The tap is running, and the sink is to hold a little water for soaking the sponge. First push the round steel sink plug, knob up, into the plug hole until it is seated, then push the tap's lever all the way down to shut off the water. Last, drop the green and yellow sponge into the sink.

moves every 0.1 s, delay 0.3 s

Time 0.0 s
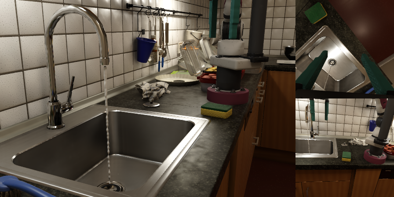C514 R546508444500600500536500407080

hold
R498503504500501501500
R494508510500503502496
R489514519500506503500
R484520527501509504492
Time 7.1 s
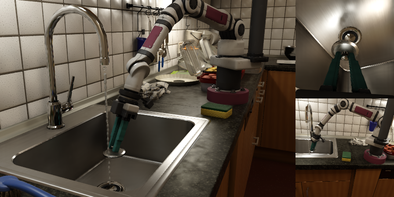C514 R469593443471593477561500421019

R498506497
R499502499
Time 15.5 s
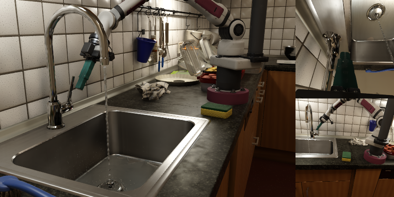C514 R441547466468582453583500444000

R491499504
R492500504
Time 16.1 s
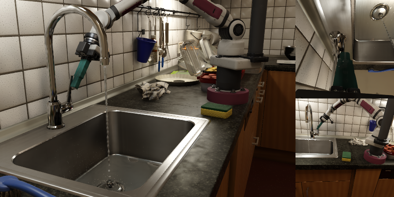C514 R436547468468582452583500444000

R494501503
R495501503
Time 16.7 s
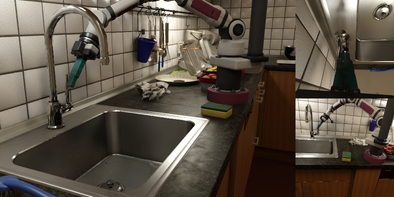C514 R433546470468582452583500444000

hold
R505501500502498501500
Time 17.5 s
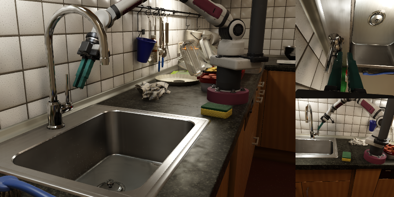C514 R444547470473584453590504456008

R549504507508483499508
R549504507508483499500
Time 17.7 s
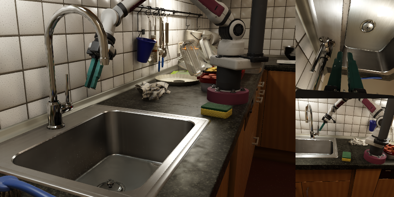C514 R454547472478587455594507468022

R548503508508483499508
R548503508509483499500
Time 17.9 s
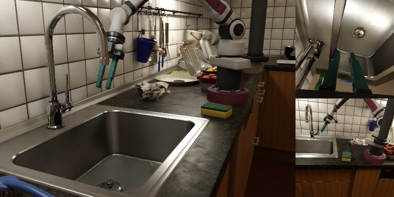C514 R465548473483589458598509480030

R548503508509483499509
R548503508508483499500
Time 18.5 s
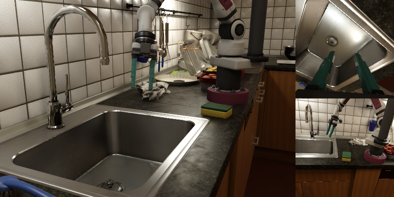C514 R496550479496596471598510519055

R548503508508483499508
R547503508508483499500
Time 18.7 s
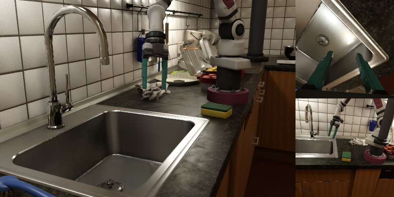C514 R506551481499597476594509532063

R547504509508483499508
R547505509508483499500
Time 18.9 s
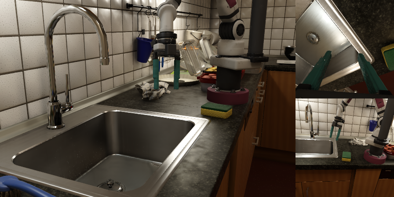C514 R516551483501598482590507544071

R547506508508483499500
R546508508508483499500
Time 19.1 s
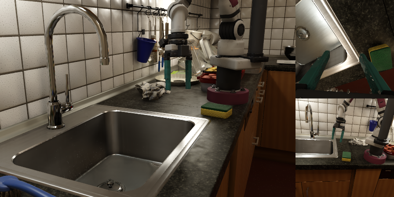C514 R526552486502599488583505555079

R544510508508483499500
R539510507507485499500
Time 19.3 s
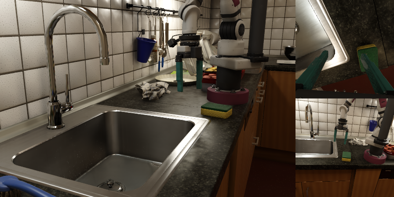C514 R537554488503600494576501565079

R533509505505488499500
R523507504504492499500
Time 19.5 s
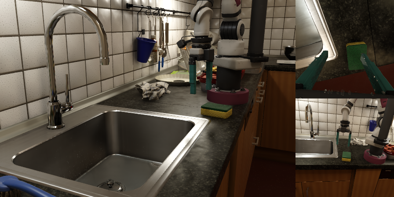C514 R546556490503600501567497575079

R514505503503495499500
hold
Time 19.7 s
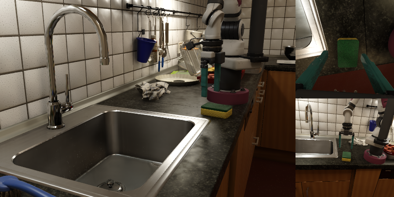C514 R553558491502600505559494580079

R502501500500499499500
hold
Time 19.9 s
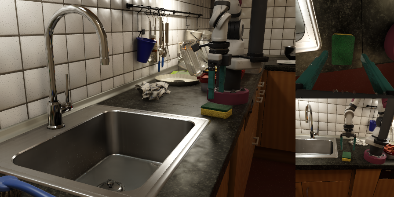C514 R556559492502600508556492582079

hold
R499506499
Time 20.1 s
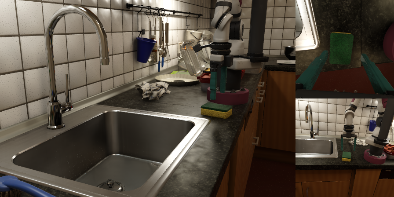C514 R557559492503600508555492583079

R498514498500501500500
R498521498
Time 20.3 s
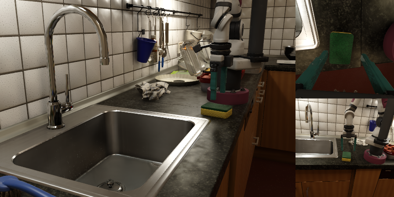C514 R557559492503600508555492583079

R498525498
R499522499499501500500
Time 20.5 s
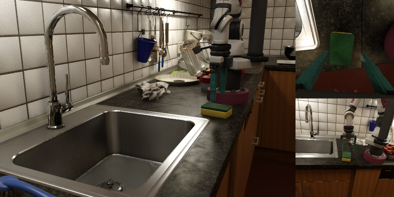C514 R556562492503600508556491583079

R500517500
R500512500
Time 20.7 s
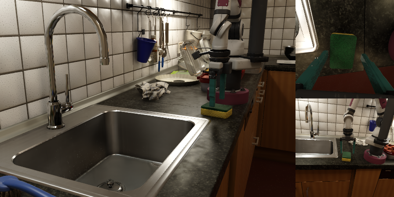C514 R556568491503600509556491582079

R500508500
R500504499
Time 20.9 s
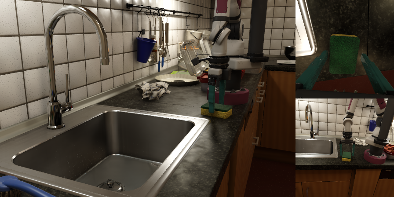C514 R556572491503600508557492582079

hold
R500500500
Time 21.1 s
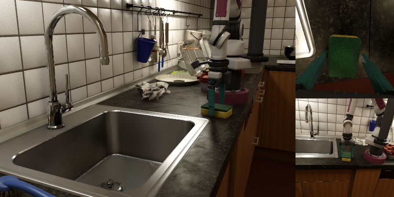C514 R556574491503600508557492582079

R500500500500500500468
hold
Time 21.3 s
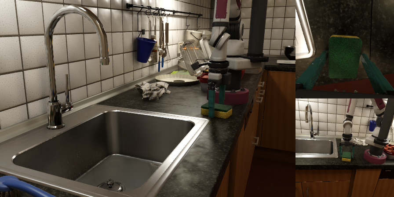C514 R556574491503600508557492582079

hold
hold
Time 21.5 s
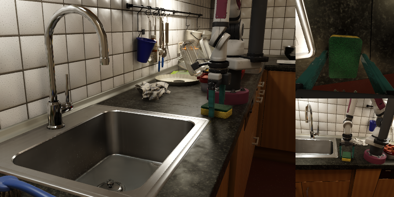C514 R556574491503600508557492582079

hold
hold
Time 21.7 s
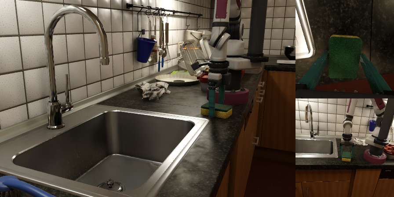C514 R556574491503600508557492582058

hold
hold
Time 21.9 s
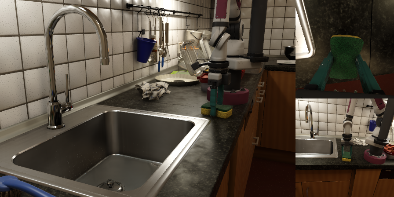C514 R556574491503600508557492582048

R499491500
R497481499
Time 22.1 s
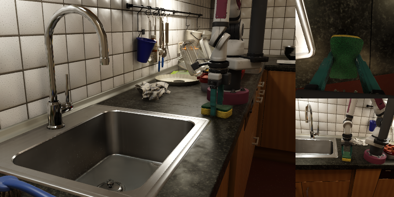C514 R556574491503600508557492582048

R491473496
R484471493
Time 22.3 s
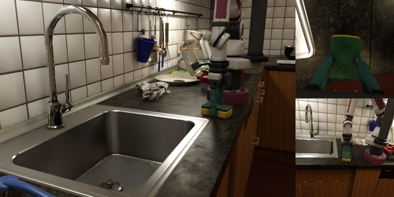C514 R556572491503600508557492582048

R472479487
R461489482500500500500
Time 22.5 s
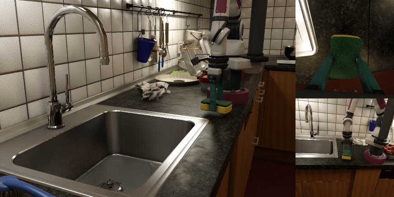C514 R554567490503600507557492582048

R455496479499500501500
R452500478
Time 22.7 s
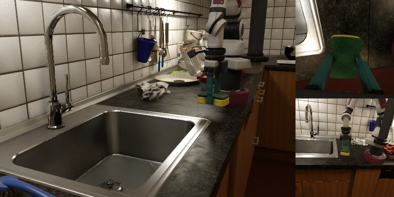C514 R549562487504600507557492582048

R451501478499500502500
R451501477
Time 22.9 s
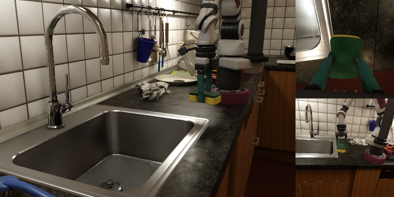C514 R539560482504600507557492582048

R451502477498499502500
R451504478
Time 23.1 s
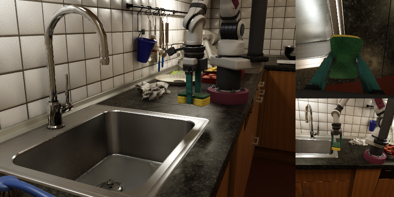C514 R529561477504600506557493582048

R452510478498500502500
R455518479
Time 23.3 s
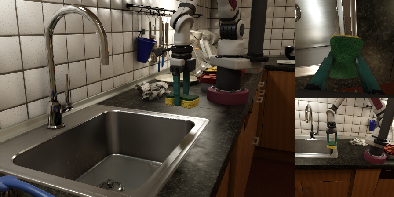C514 R518561472503600506556494582048

R462529482498500502500
R469540486
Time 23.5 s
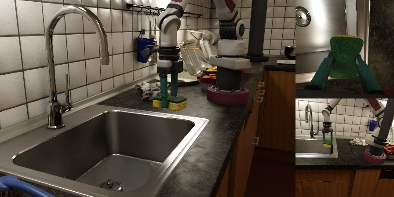C514 R508563467503600505556495582048

R478547490498500502500
R486551493498500502500
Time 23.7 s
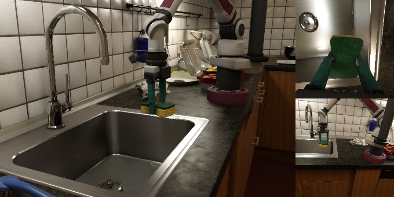C514 R500568463502600504556495583048

R491553495498500502500
R493552497498500502500
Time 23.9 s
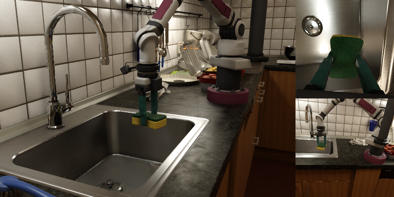C514 R495578461502600503556496583048

R495547498
R496540498498500501532
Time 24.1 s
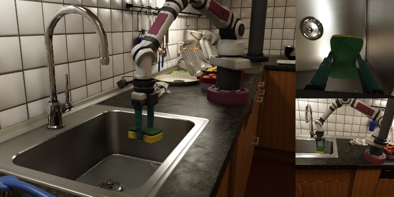C514 R493590459501600502556497583048

R497529498
R498518499
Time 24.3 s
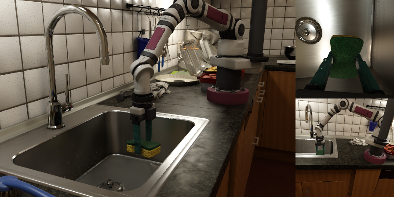C514 R492600459501600502556498583048

R499509499
hold
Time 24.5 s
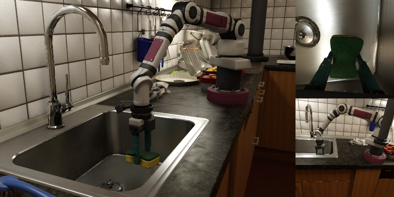C514 R491607459501600501556499583054

hold
hold
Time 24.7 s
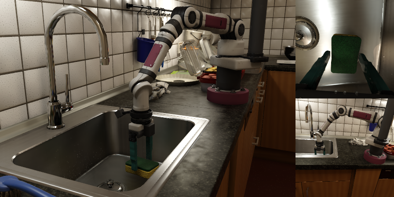C514 R491609458500600500556499583080

hold
hold
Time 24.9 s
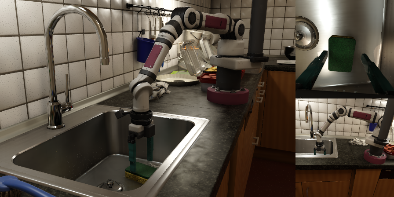C514 R491609458500600500556500583080

R501491501
R502481502
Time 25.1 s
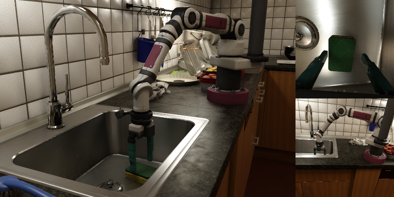C514 R491609458500600500556500583080

R504469503
R505459503
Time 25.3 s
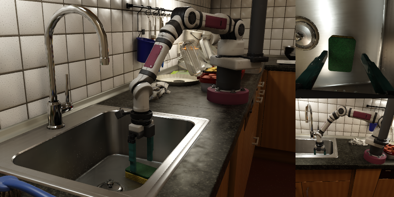C514 R491607458500600500556500583080

R506453504
R507450504
